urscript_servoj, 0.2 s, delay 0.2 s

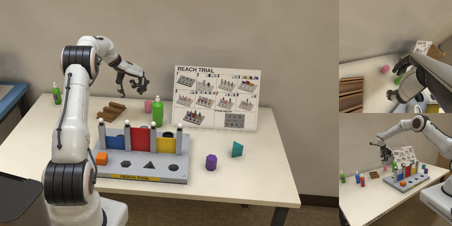R joints -19 47 64 -58 67 64, 815 147 926, -1 0 -100, 72 -70 -1, 67, tips 21 22 177, 34 110 178, 9 111 178, -14 57 94, -31 55 84. Torso joints 505. Base. Camera -462 -430 1736, 80 24 -56, 30 -95 2
servoj([-0.3336, 0.8278, 1.1239, -1.0094, 1.1685, 1.1136])
rq_move(130)
set_thumb([0.021, 0.022, 0.177])
set_index([0.034, 0.110, 0.178])
set_middle([0.009, 0.111, 0.178])
set_ring([-0.014, 0.057, 0.094])
set_little([-0.031, 0.055, 0.084])
set_torso([0.505])
set_base([0.000, 0.000, 0.0000])

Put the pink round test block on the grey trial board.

servoj([-0.2364, 1.0654, 0.8077, -0.9248, 1.0815, 0.9169])
set_little([-0.030, 0.056, 0.084])
